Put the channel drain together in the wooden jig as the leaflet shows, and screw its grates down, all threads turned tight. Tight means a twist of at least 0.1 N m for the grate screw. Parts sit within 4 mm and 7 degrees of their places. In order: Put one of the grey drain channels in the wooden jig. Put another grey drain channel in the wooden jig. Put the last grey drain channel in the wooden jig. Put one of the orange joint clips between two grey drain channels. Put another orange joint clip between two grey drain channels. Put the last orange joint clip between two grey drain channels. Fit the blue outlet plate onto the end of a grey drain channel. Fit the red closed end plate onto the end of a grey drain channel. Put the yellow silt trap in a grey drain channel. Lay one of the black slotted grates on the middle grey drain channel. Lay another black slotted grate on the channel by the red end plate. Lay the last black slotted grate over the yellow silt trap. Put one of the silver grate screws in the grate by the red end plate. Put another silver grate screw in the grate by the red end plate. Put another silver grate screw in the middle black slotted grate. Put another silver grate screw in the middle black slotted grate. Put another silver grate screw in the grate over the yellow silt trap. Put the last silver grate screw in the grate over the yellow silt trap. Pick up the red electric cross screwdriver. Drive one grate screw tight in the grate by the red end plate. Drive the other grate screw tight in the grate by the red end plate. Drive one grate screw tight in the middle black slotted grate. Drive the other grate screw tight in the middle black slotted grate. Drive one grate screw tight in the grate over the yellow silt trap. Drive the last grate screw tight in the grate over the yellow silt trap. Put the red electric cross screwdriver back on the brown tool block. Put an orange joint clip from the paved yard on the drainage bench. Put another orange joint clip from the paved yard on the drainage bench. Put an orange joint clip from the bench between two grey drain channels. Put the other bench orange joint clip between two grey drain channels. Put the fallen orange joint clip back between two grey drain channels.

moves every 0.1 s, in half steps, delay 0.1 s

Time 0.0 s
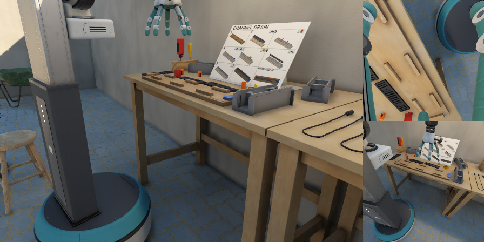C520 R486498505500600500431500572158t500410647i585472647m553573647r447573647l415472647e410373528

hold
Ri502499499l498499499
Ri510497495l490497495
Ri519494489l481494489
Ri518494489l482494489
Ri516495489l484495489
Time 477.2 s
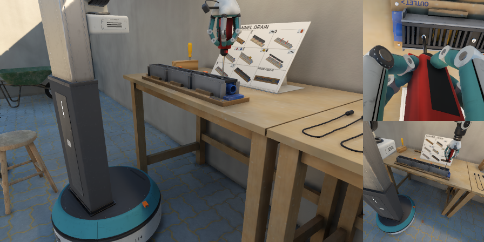C520 R540508486503600506528493596039t500479644i525494645m518527648r482523646l486485641e459395523

R497518505
hold
R495516505502502500500m479467476
hold
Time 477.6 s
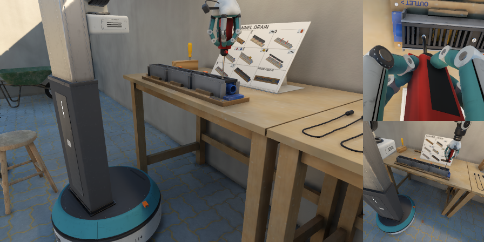C520 R540508486503600506529493595039t500479644i525494645m518527648r482523646l486485641e459395523

R497514505t500516491i474507484m479469479r518477484l513517489
R498516507
R498516507500502502500
Ri474506485m481468479r520478484
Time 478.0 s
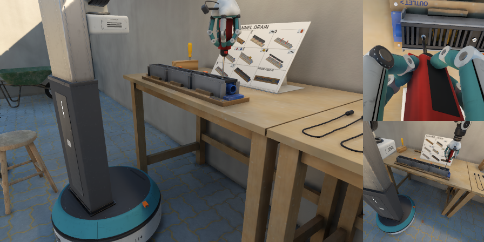C520 R540509486503600507530493595039t500479644i525494644m517528648r480522646l486485641e459395523

R497516505
R497516505
R497518505
R497518505500502500500
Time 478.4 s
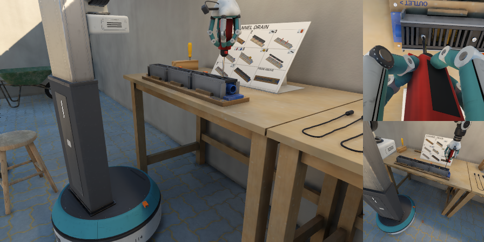C520 R540509486503600507530493595039t500479644i525493644m518527648r482523646l486485641e459395523

hold
hold
R499498502500500500500m472472479l513512490
R500498502
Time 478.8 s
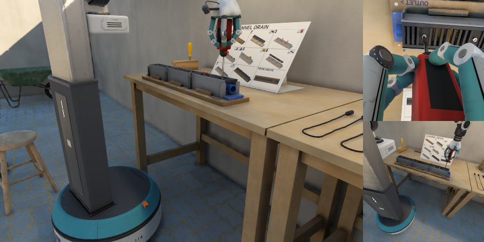C520 R540509486503600507529493595040t500479644i526489645m525524648r489526645l486489641e459396523

hold
hold
hold
R500498502500500498500
R500496502500494498500
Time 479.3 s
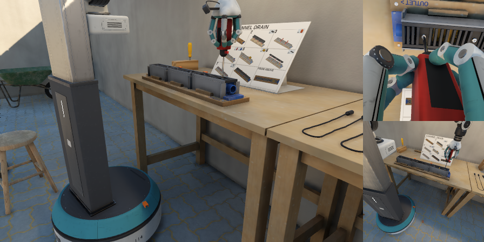C520 R541509486502600507528493596040t500479644i526489645m525524648r489526645l486489641e459395523

R500494502500490498500
R501494504500486498500
R501494504499484496500
R500494502499482496500i472509484m476470479r516477484l513516489
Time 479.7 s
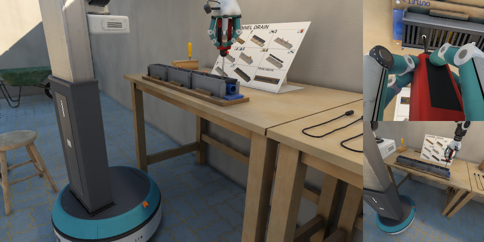C520 R541508486502600507518493598039t500479644i526491645m522525648r486524645l486487641e459395523

R499494502500482498500i472508484m478469479l513517489
R499494504500484498500i472507484m480468479r519479483
R499498504500484498500
R499498504500484498500i472507484l512518488
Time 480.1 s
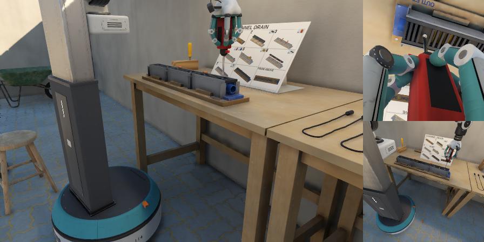C520 R541508486503600507505493600039t500478644i526491645m523525648r486524645l486487641e459395523

R499498502500488498500
R499496502498490500500
Ri471507483m478469479r517479484l512518489
R501498504500498500500
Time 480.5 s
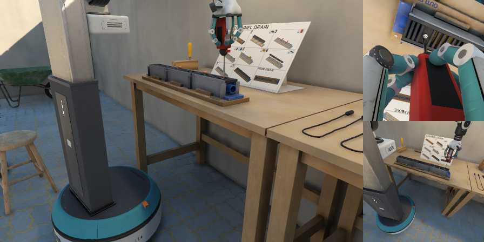C520 R541507486503600507496494600039t500478644i526490645m524524648r487525645l486488641e459395523

hold
hold
R499494504
R499488504
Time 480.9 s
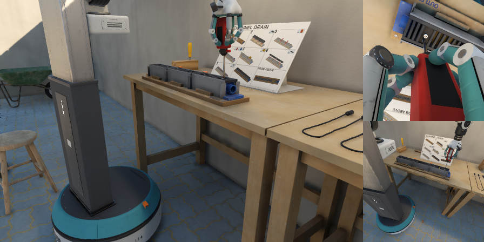C520 R541507486503600507496493600040t500478644i526489645m525524648r488525645l486488641e459394523

R499482504
R499476504r516479485l511519489
R499464504
R499452511
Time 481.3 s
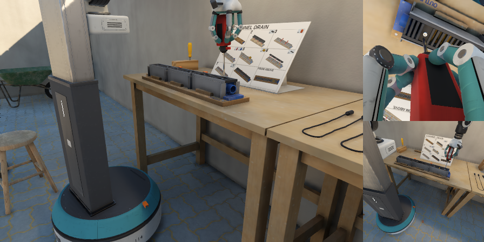C520 R541503486503600507496493600040t500478644i526489645m525524648r488525645l486488641e457392524

R491440537
R486436568
R480446592
R476464607500498502500
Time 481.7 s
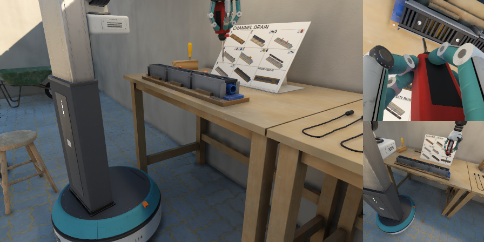C520 R539491496504600507496494600040t500478644i526489645m525524648r489526645l486488641e450384532

R475478614
R476486616t499516490m477469479l511518490
R476492616
R474496616500498502500
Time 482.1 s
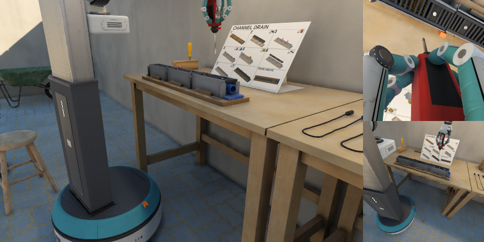C520 R533486521503600507495494600040t500479644i526489645m525524648r489526645l486489641e442377543

R474500616
R474504616
R474506616
R473508614
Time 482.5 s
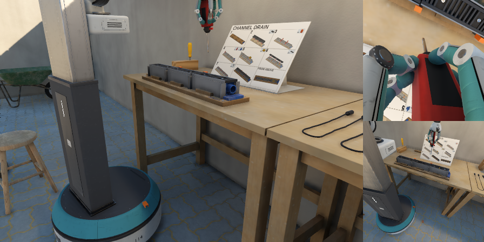C520 R528487546502600506494494600040t500479644i526489645m526523648r489526645l487489641e437373551

R475510614502500501500
R476512616
R476512616500498502500
R474512616
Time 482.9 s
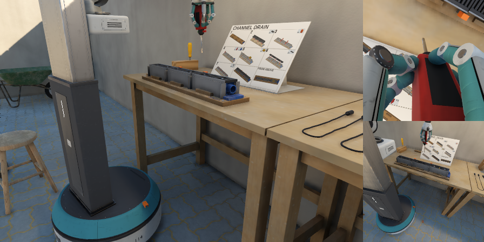C520 R523489568502600507494493600040t500479644i526489645m526523648r489526645l487489641e436373557

R473514614
R473516614
R475516614502498501500
R475516614i470508482r514478486
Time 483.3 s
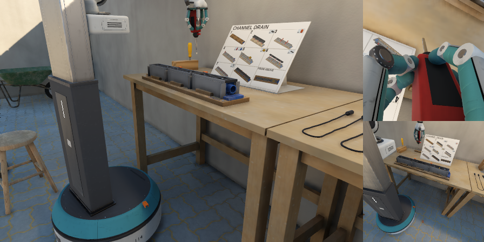C520 R517493596501600506493494600040t500479644i526489645m526523648r489526645l487489641e436374567

R475516614
R476516616
R474516616500498500500
R473514614502496500500
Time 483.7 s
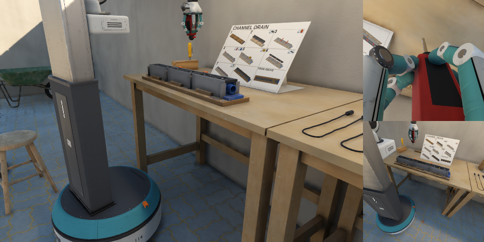C520 R512497621501600507492493599040t500479644i526489645m526523648r489526645l487489641e438377577

R475512614502496501500
R475512614
R474512616500496500500
R474512616502496500500
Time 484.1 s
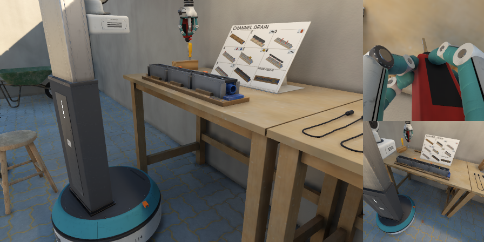C520 R506500646500600507490493599040t500479644i526489645m526523648r489526645l487489641e440383589

R473512614502496501500
R475512612
R475512614502496500500
R475512614502494500500
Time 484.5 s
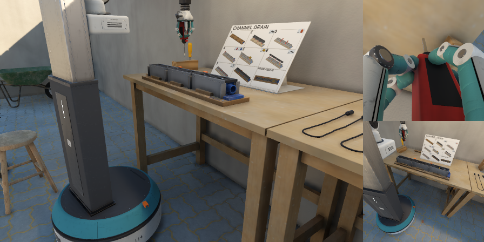C520 R501503671500600507487493599040t500479644i526489645m526523648r489526645l487489641e441393603

R476510607
R479510594500498500500i470509482r513478487
R483508570500498500500
R487506547502498500500
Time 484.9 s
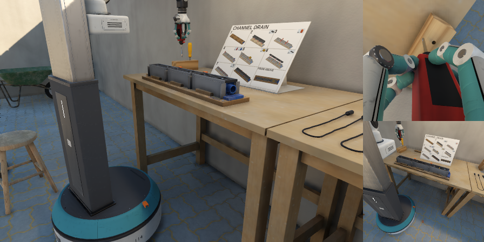C520 R496505693499600507484493599040t500479644i526489645m526524648r489526645l486489641e442405614

R494502524
hold
hold
R500498500
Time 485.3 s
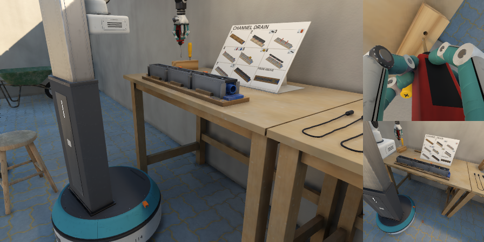C520 R495506698500600507484493598040t500479644i526489645m526524648r489526645l486489641e442406616

hold
hold
R498500500
hold
R498500500
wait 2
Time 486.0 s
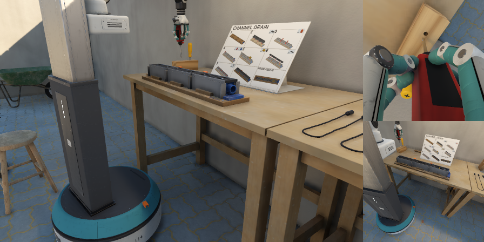C520 R495506697500600508484492598040t500479644i526489645m526524648r489526645l486489641e442406615

hold
R499508504500500506500
R500516506499498511500
R500520506
R499520504
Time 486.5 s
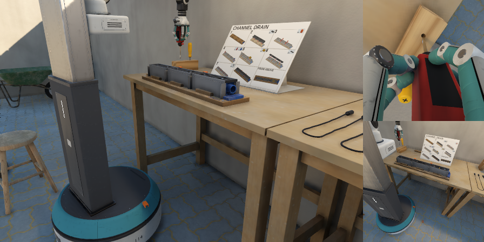C520 R495508698495600507483492598040t500479644i526489645m526524648r489526645l486489641e443409616

R499518502t500516491i470510481m476469478l511517491
R499514502
R498512500
R498512500
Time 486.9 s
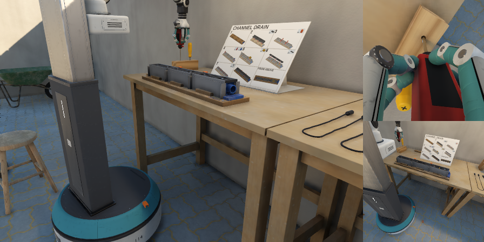C520 R495513698495600507483492598040t500479644i526489645m525524648r489526645l486489641e444411617

R499512502
R499512502
hold
hold
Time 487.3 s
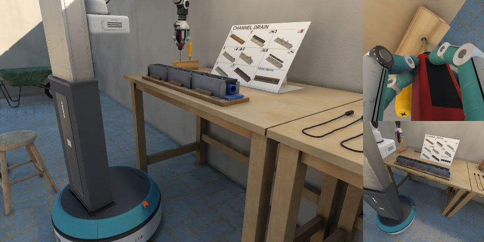C520 R495515698495600507483492598040t500479644i526489645m525524648r489526645l486489641e444412618

hold
R499514502
R499528502
R498546500
R498564500i473511484m471472479r511474485l513511491
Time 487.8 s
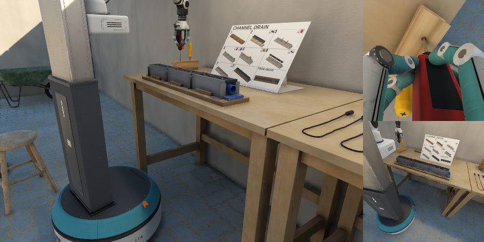C520 R495518698495600507483492598040t500479644i526489645m526524648r489526645l486489641e445414619

R501552504
R499526502m473471479l513513490
R498516500i472509484m477470479r516478484l513516489
R498512500i472508484m479469479r518479484l513517488
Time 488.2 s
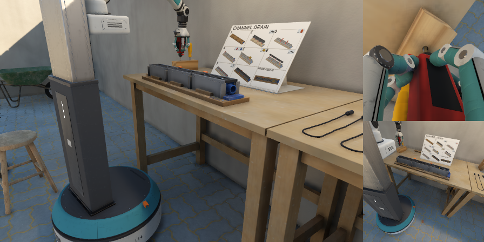C520 R495526698495600507483492598039t500479644i526491645m521526648r484523645l486487642e446418620

hold
R500502502
Ri472507484m479468479r518479484l513517488
hold
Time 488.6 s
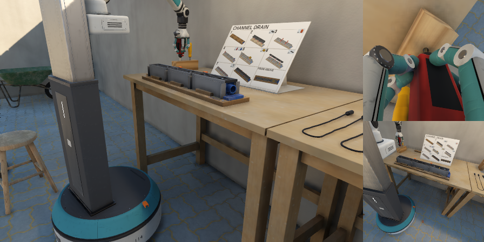C520 R495528698495600507483492598039t500479644i526491645m523525648r486524645l486487641e446419620

R498502500t500512493i478505489m484475486r514484489l512510492
Rt500504498i492503497m493491497r504494497l504504498
Rt500499500i500501500m499501500r499500500l500499500
Ri500501500m499501500r499500500l499500500
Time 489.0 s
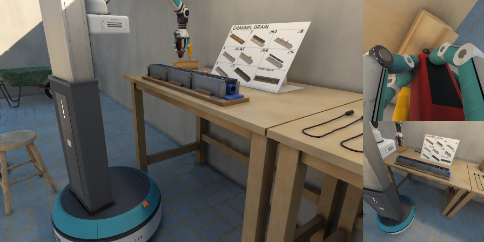C520 R495528698495600507483492598042t500477645i527490646m524526649r486525646l486487641e446419620

Ri500500499m499501499r499500500l498500500
R499498502t500499500i500500499m499500499r499500500
Rt500497500i502499499m501502499r498502500l496500500
Rt500491500i506498500m501504499r495505500l488500502
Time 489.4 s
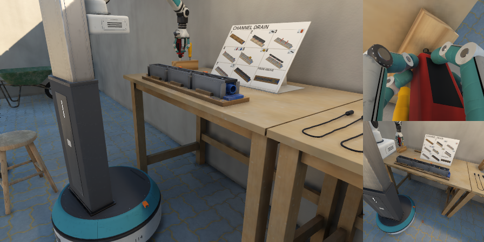C520 R495528698495600507483492598046t500475645i529489646m524528648r484526646l484486641e446418620

Rt500486501i511497500m502506498r492508500l483500504
Rt500485502i512497501m502507499r491509501l480499504
Rm501504499r494506501l485500503
R499498502i503500501m500502500r497502501l490500502
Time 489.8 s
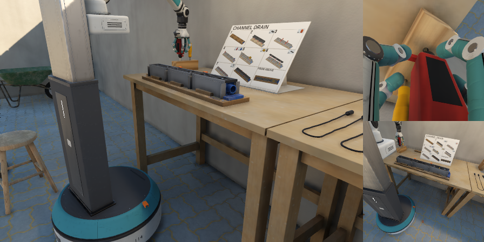C520 R495527698495600507483492598068t500460646i540486646m526534647r475535647l464486646e446418620

R499494502498502499500t500498500r499500500
R499486502
R499478502495500497500t500499500
R500464502493498496500
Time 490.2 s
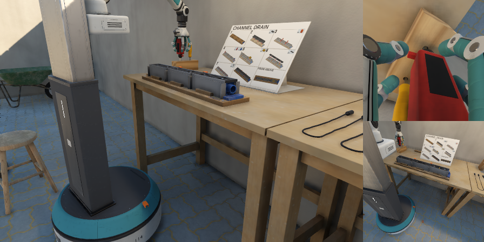C520 R495525698496600506484494599070t500458646i541487647m526535647r475535647l460486647e445418620

R499450502492500494500
R499440502493500496500
R499430502495500497500
R500400502
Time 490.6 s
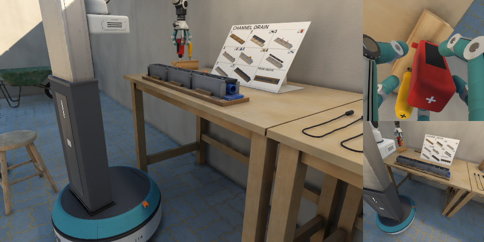C520 R495511698500600500483500599070t500457647i540487647m526535647r475535647l460486647e443412619

R499378502
R499396502
R499430502
R499460502
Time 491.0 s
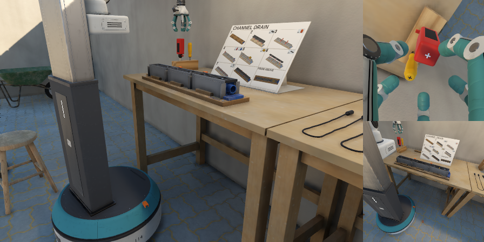C520 R495490698500600500483500599070t500457647i540487647m526535647r475535647l460486647e440406616

R499476502
R499488502
hold
hold
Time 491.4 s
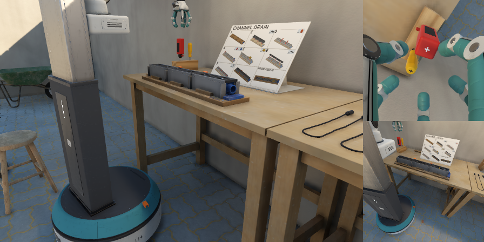C520 R495485698500600500483500599070t500457647i540487647m526535647r475535647l460486647e440404615

hold
hold
hold
R499504504
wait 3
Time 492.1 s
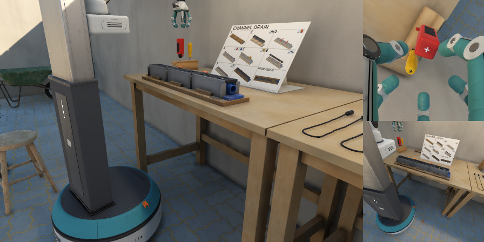C520 R495485698500600500483500599070t500457647i540487647m526535647r475535647l460486647e440404615

R497506482500510500500
R494514460500522500500
R491520434500534500500
R488528414500544500500
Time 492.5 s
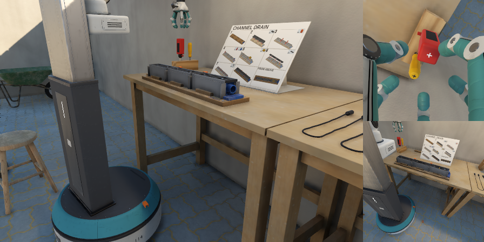C520 R494487692500600500495500600070t500457647i540487647m526535647r475535647l460487647e438397610

R486532398498550500500
R484534390498554500500
R484534389498556500500
R484536389498556500500
